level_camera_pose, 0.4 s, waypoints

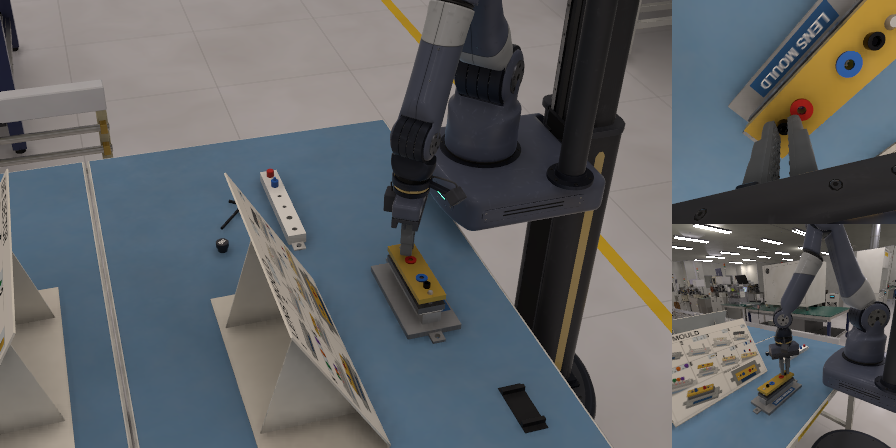R 140 1025 1372, -1 100 -1, -23 -1 -97, 11. Base. Camera 1910, 1 58 81, 100 -1 0
R535756593499600499477499403011 B500500500

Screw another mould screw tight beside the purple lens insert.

R535756593499600500411499455000
